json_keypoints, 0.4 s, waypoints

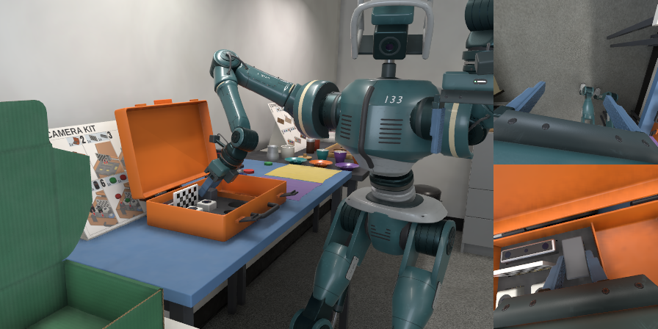R 356 -392 67, 15 -59 -79, -97 -25 0, 38. L 461 351 299, 0 0 -100, 0 -100 0, 110. Base. Camera 1197 533 417, -72 -66 -21, -67 74 1
{"right": {"points": [337.5, -320.5, 161.4, 383.8, -384.4, 66.5, 327.9, -399.0, 66.6]}, "left": {"points": [461.2, 351.3, 418.8, 461.2, 286.4, 298.8, 461.3, 416.4, 298.9]}, "base": [0.0, 0.0, 0.000]}

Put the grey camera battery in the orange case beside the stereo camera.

{"right": {"points": [337.7, -320.9, 152.5, 380.6, -385.8, 57.7, 331.6, -398.6, 57.7]}, "left": {"points": [461.1, 351.4, 418.8, 461.1, 286.5, 298.8, 461.2, 416.5, 298.9]}, "base": [0.1, -0.1, 0.000]}
